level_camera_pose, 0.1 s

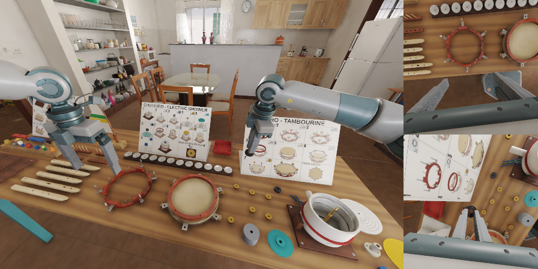R 204 379 471, 1 99 16, 1 16 -99, 17. L -337 345 330, 0 100 0, 99 0 -15, 128. Base. Camera 581, 0 55 83, 100 0 0
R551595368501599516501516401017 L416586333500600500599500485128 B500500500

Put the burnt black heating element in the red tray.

R543597383501598521501521402000
